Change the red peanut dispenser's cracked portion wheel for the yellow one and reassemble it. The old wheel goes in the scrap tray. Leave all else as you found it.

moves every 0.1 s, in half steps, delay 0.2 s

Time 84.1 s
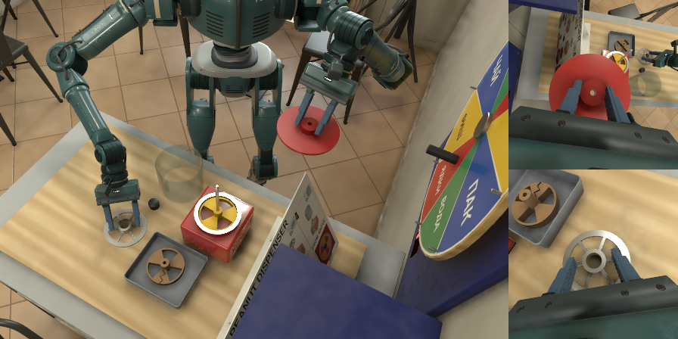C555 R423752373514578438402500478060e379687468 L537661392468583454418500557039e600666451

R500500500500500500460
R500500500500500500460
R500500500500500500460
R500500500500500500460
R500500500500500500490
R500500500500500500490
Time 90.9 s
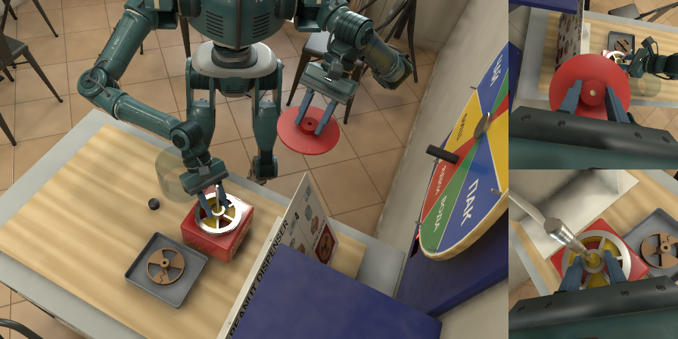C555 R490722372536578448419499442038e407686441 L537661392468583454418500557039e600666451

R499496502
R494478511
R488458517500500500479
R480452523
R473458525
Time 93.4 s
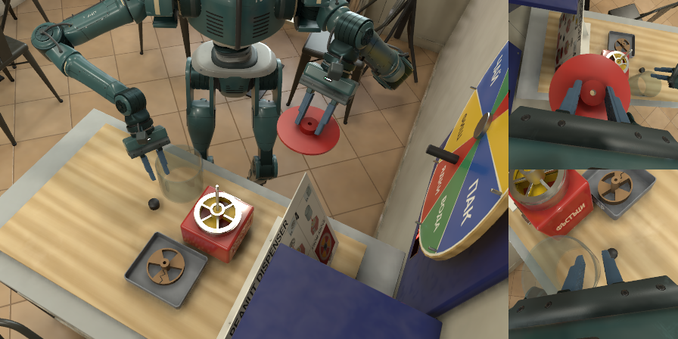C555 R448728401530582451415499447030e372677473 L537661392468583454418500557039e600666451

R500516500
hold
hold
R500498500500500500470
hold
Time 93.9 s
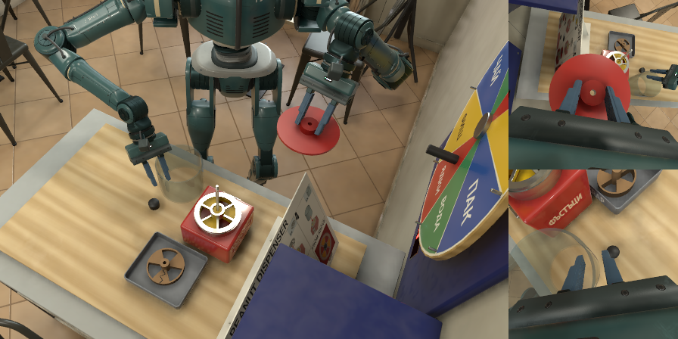C555 R448735401530582451415499447030e372679473 L537661392468583454418500557039e600666451

hold
hold
hold
hold
hold
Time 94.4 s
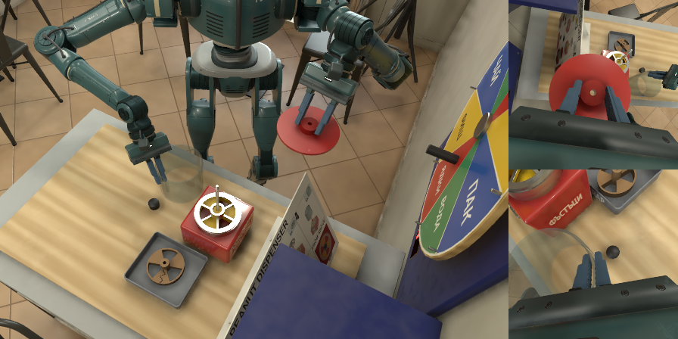C555 R448734401530582451415500447007e372679473 L537661392468583454418500557039e600666451

hold
R500480500
R501454498
R503424497
R503404499
R503392497
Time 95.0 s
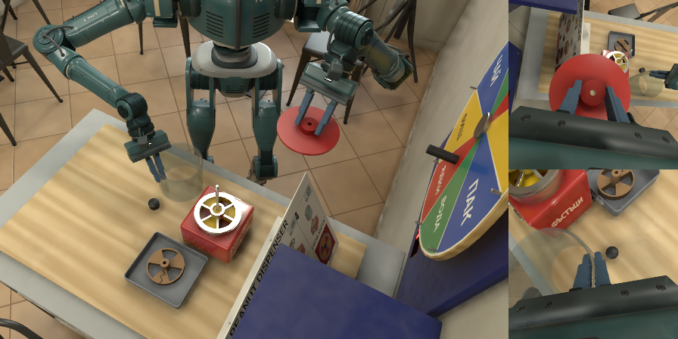C555 R447730401530582451415499447007e372678473 L537661392468583454418500557039e600666451

R504388493
R508388488e506468475
R511390487e510470470
R514390482e517472461
R518392476501502498500e526472452
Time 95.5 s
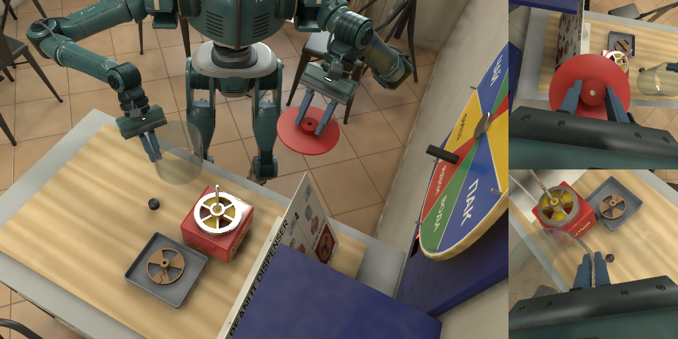C555 R448703400530582451415499447007e372670470 L537661392468583454418500557039e600666451

R525396468
R532402460
R539410450
R545420439
R552438431498502499500
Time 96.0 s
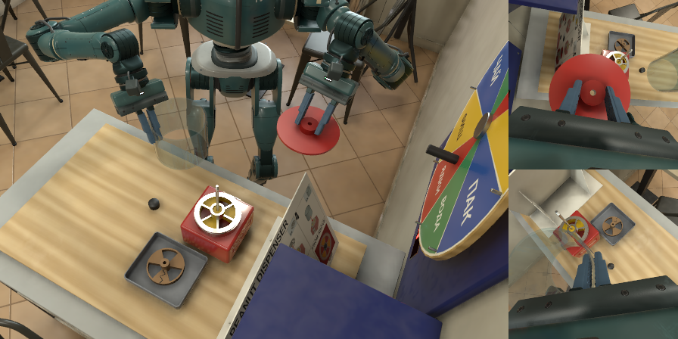C555 R454676393530582451415499447007e380662456 L537661392468583454418500557039e600666451

R558456424
R563486417500502500500
R563510417501502498500
R554530429
R540538448498502499500
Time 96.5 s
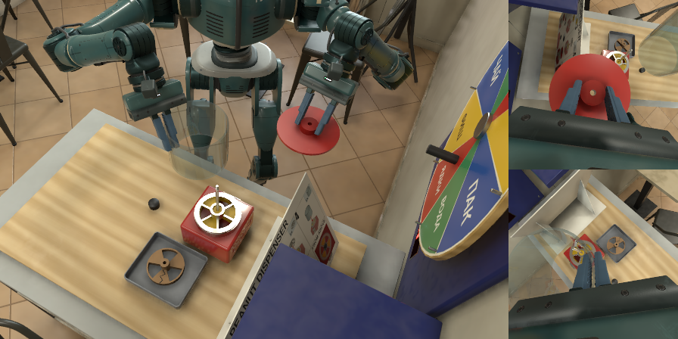C555 R468661374529582451415499448007e400655439 L537661392468583454418500557039e600666451

R522546471
R508550488
R499562497
R497574501
R499590502
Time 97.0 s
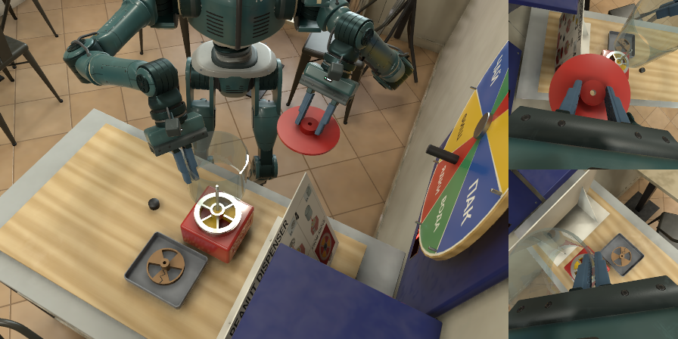C555 R477671362529582450414499449007e410658434 L537661392468583454418500557039e600666451

R499600502501500498500
R499594502
R499576502
R499554502
R499536502
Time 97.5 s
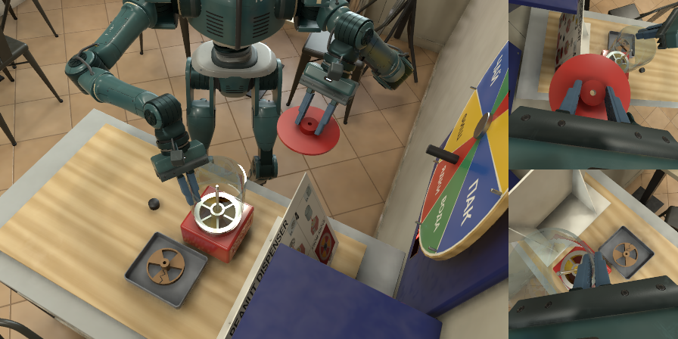C555 R477695362529582450414499449007e406669437 L537661392468583454418500557039e600666451

R499518502
hold
hold
hold
hold
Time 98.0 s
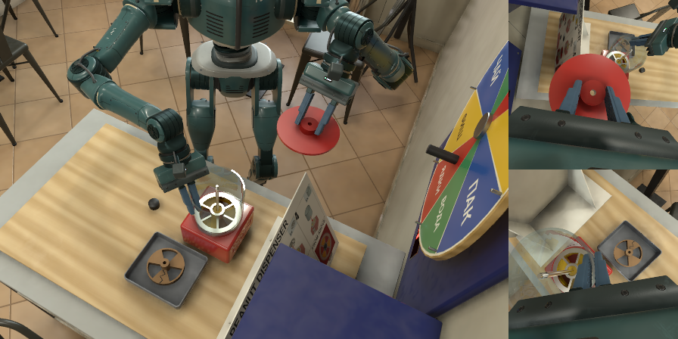C555 R477704362529582450414500449007e406674438 L537661392468583454418500557039e600666451

R502502501
R502506501
R501508503
R499508502
hold
R500502500
hold
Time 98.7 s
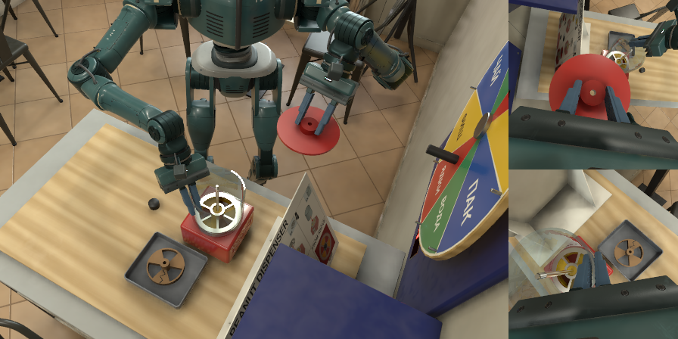C555 R477705362529582450414499449007e406674438 L537661392468583454418500557039e600666451

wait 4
R501496503
hold
hold
hold
R500508500
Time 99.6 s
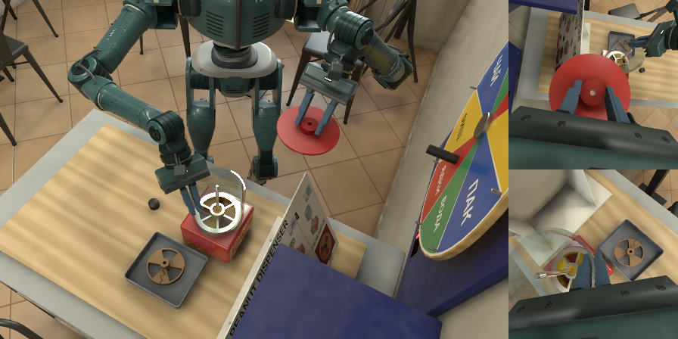C555 R477705362529582451414500449007e406674438 L537661392468583454418500557039e600666451

R500516500
R499520502
R499514502
R499508502
hold
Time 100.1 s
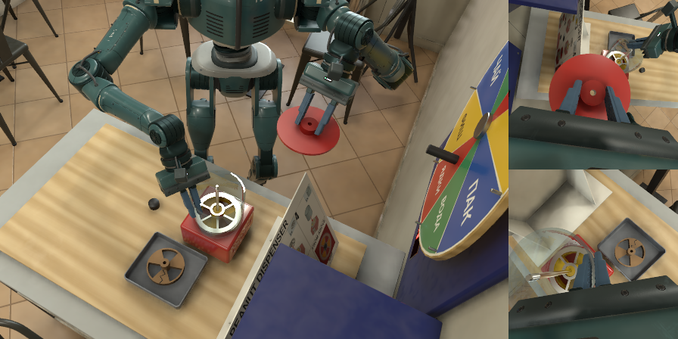C555 R477709362529582451414500449007e406676439 L537661392468583454418500557039e600666451

hold
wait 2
R500500500499500502519
hold
hold
R500500500500500500500
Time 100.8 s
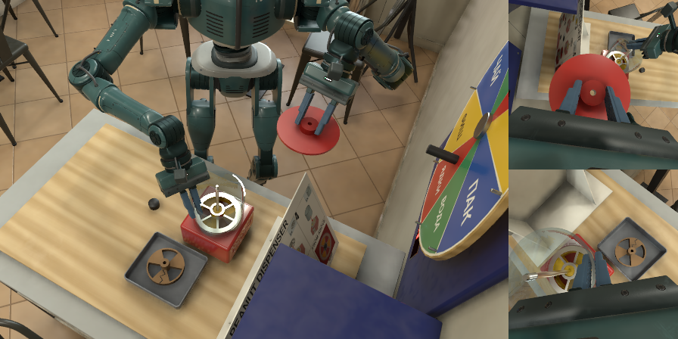C555 R477709362529582450414500449013e406676439 L537661392468583454418500557039e600666451

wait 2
R500496500
R500476500
R500456500500500500529
R497448501500498500500
R494454504501494503500
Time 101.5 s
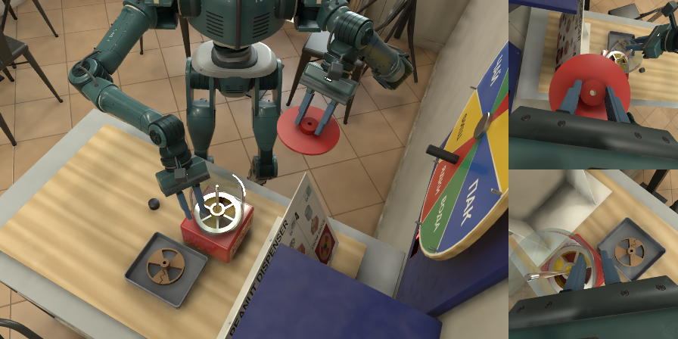C555 R477707362529582450414500449026e406675438 L537661392468583454418500557039e600666451

R481464515505486512500
R469474526506474521500
R459484537508464526500
R451494541510456528500
R448502544510452528500
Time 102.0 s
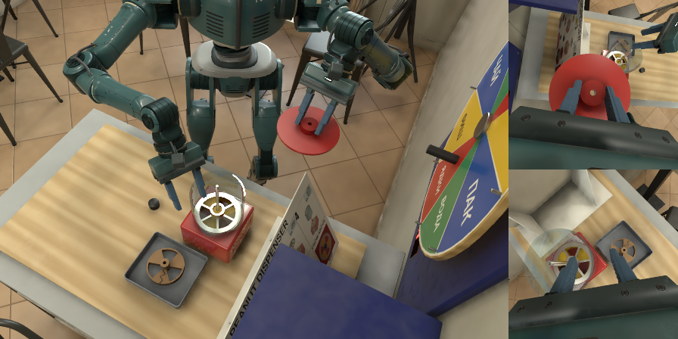C555 R473697365527585455420494440055e404669438 L537661392468583454418500557039e600666451

R448514544512452529500 L496500499
R448528544512452527500 L478502491
R450540545513452525500 L452506480500498500500
R448558544513452523500 L426508470500496500500
R447572542515450524500 L409512464500492500500
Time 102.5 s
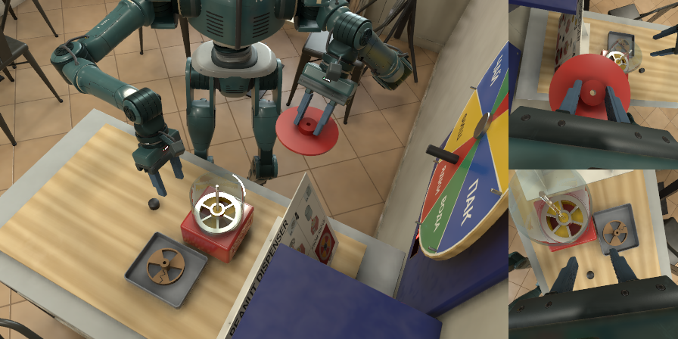C555 R460699377519594473455484412055e397665441 L536661392468583454418500557039e599666450

R448582542516452522500 L402518460500490500500
R452588539515454518500 L400524459498490499500
R459594535512460514500 L404536460498490499500
R465596531511466512500 L409548464498488499500
R474596523510476509500 L415558464499490502500
